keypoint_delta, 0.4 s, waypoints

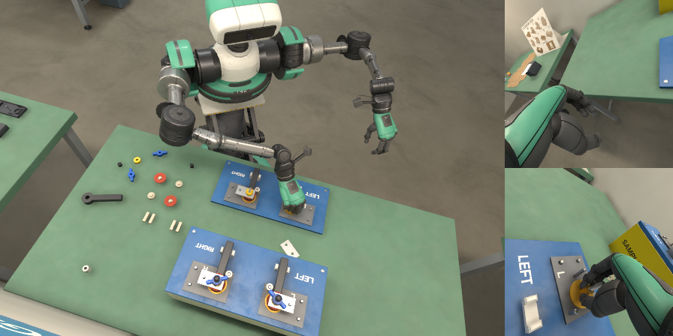R 221 946 430, 2 100 -6, 49 -6 -87, 4, tips 15 35 124, 24 54 125, 6 54 125, -10 43 56, -22 42 51. L 511 839 637, -1 100 -1, -41 1 91, 36, tips 15 -21 125, 24 -72 125, 6 -72 125, -10 -40 66, -21 -39 59. Base. Camera 990, 7 85 52, 100 -8 0

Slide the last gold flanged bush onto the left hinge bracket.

R500504500502500496498500504t500501499i499498499m500498499r500500500l501499500 L500500500502500495498500503t500500500i501500500m500501500r500500499l500500500 B500500501
